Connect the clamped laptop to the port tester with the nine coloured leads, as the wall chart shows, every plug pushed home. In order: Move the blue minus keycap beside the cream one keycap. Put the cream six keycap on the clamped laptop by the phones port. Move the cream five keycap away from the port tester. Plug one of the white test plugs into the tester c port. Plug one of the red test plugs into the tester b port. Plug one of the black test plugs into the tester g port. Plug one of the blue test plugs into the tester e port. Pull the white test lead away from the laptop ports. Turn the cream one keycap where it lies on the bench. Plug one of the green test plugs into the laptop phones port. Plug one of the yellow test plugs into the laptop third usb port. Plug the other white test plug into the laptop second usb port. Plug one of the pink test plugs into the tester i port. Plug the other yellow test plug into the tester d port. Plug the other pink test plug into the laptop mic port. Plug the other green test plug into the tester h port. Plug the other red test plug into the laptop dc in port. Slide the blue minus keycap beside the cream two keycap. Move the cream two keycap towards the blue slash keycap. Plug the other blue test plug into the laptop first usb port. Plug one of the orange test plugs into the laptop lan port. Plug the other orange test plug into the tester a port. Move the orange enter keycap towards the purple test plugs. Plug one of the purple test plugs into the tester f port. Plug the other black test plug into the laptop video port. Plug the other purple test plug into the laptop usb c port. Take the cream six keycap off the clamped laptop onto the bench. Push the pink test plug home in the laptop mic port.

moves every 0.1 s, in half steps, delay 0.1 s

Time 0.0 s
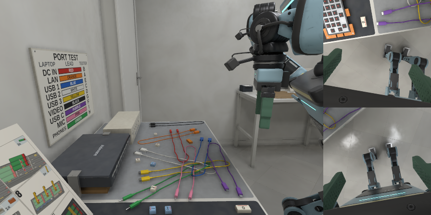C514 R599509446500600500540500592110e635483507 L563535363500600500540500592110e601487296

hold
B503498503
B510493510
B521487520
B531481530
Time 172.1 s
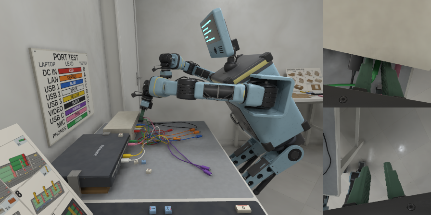C514 R506547580497600499468500595023e559513633 L464585523468595501500500600015e529529461

hold
hold
L500484500
L502470500
L508472499500506500500
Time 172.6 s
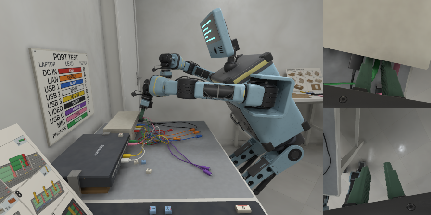C514 R506547580497600499468500595023e559513633 L465581523468595501500499600015e529528461

L516482497500516500500
L525488492500538500500e495488452
L531492488500558500500e497490434
L533496482500568500500e499498426
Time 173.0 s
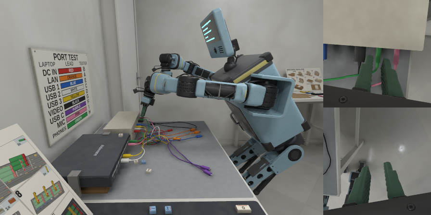C514 R506548580497600499468500595023e559513633 L470578521469594509528500596015e528525451

L533498482500570498506e501508434
L533500480500570498500e502510440
L533504480500570500500
L533502480500570500500
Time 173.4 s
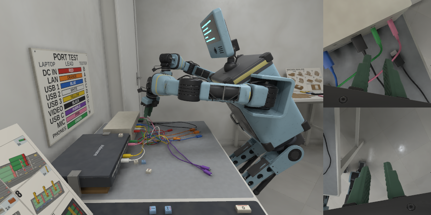C514 R506548580497600499468500595023e559513633 L477578517477594524573500568021e529527437

L534502478500568498500
L534502476500568498500
L534502476500570500500e506516468
L534504476500570500500e506510476
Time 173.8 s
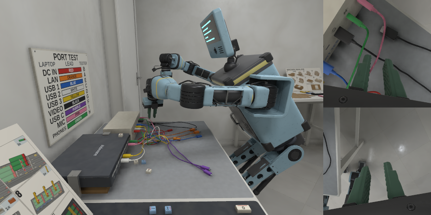C514 R506547580497600499468500595023e559513633 L485578512493594533598500522021e530532429

L536502476500570500500
L536502476500570498500
L534504472500570498500
L534502472500570500500
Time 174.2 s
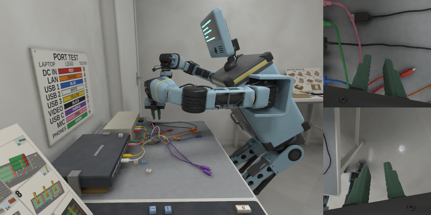C514 R506547580497600499468500595023e559513633 L492579506511594532595500469021e530535426

L534502472500570500500e500502498
L534500472500570500500e500498498
L532500472500568500500e500502500
L530502474500562498500e500504502
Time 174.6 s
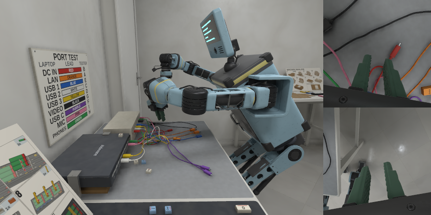C514 R506547580497600499468500595023e559513633 L500579500525594523566500425021e531535425

L526502476500552498500e500502502
L519502481500530500500
L513500489500510500500
L508500495
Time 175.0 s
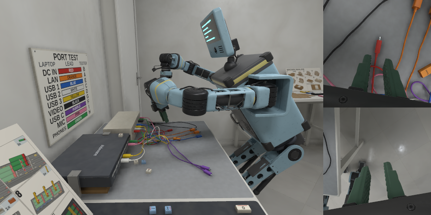C514 R506547580497600499468500595023e559513633 L504579496530594516545500411021e531536425

L502500498
hold
hold
L506512506500498500500
L513524511500496500500
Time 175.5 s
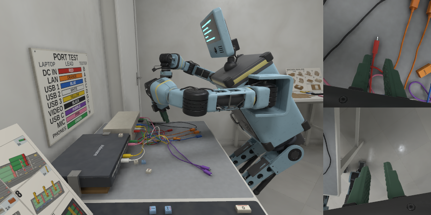C514 R506547580497600499468500595023e559513633 L505580496531594516546500411021e531537424

L517536513498494500500
L515544511500494500500
L515550511
L514548507e500520500
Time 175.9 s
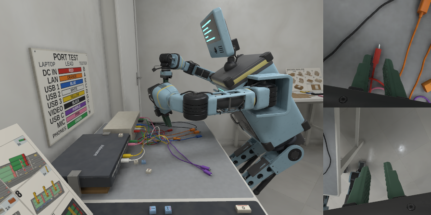C514 R506547580497600499468500595023e559513633 L509590498530594517549500413021e531542424

L510536505
L504520502
L502508502
hold
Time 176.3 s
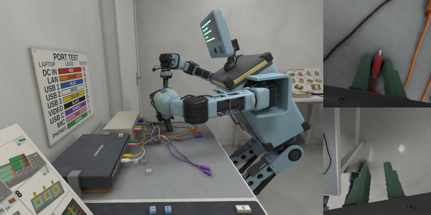C514 R506547580497600499468500595023e559513633 L510595499530594517549500413021e531544423

hold
L502502500498500500479
hold
hold
hold
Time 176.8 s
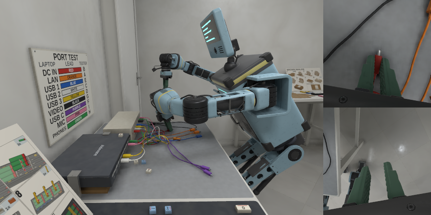C514 R506547580497600499468500595023e559513633 L510595499530594516549500413010e531544424

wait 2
L500480500
L500454496
L497428486
L496418466500496500500e508456472
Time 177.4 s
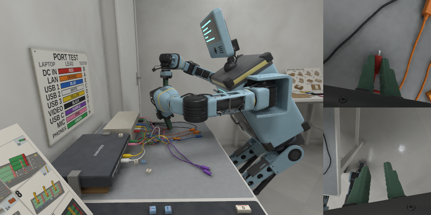C514 R506547580497600499468500595023e559513633 L510588499530594516549499413010e531540423

L490432439500470500500e522460439
L486458417500442500500
L483474403500430500500
L481482398500430500500
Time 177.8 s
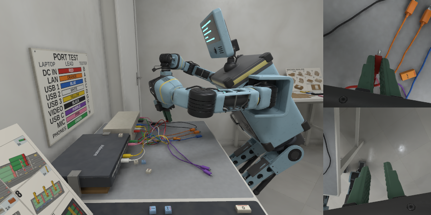C514 R506547580497600499468500595023e559513633 L508575484523594524572500431010e539534405

L481484400500430500500e562492414
L481484400500430500500e563488424
L479486398498430500500e565492432
L475492398498430500500e564496440
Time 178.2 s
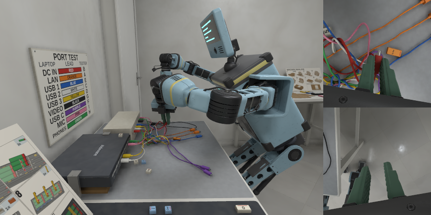C514 R506547580497600499468500595023e559513633 L503572461507594533598500479010e554533388

L469498400500430500500e560498450
L463502397500430500500e553500460
L459506399498430500500
L457508399498430500500
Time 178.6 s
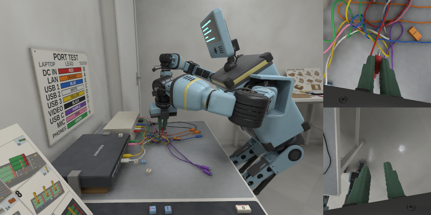C514 R506547580497600499468500595023e559513633 L496571439490594532595499532010e565533378

L455510399498430500500
L457510399498428500500
L457510399498428502500
L459510397500430502500e513498493
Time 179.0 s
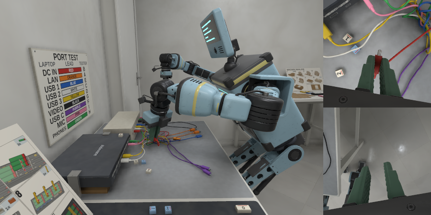C514 R506547580497600499468500595023e559513633 L486573416476595521564499577010e570534375

L459510397500430500500e504494498
L459510397498432500500e494494504
L461510399498444500500
L461512403498458502500
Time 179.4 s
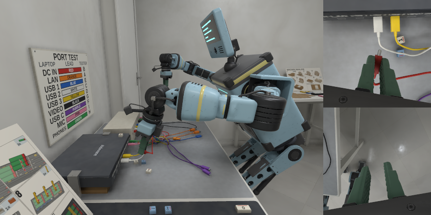C514 R506548580497600499468500595023e559513633 L477576394469595507517499599010e569533376

L462522417498478502500
L464532437
L472532466
L481526487
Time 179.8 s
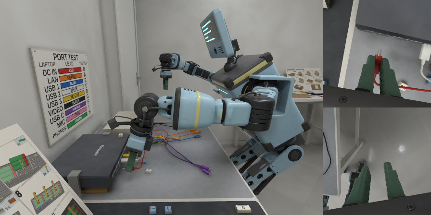C514 R506547580497600499468500595023e559513633 L469581377468595502503499600010e563535380

L490514495
L498504498500500500500
L500500500
hold
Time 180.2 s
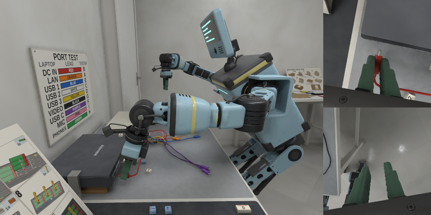C514 R506547580497600499468500595023e559513633 L467584377468595502503499600010e562536381

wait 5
L496502500
L492504499500498500500
L492504499
L492502499502500500500
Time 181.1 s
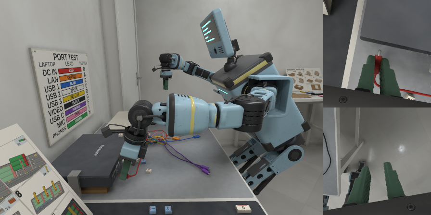C514 R506547580497600499468500595023e559513633 L466585377468595502502499600010e560536382

L490502499
L490502499
L490500499
L490498499
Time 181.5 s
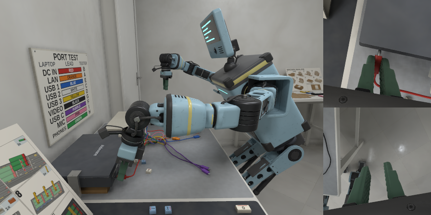C514 R506547580497600499468500595023e559513633 L464585377468595503502498600010e558536383

L488500499
L488500499
L486500499
L482502499
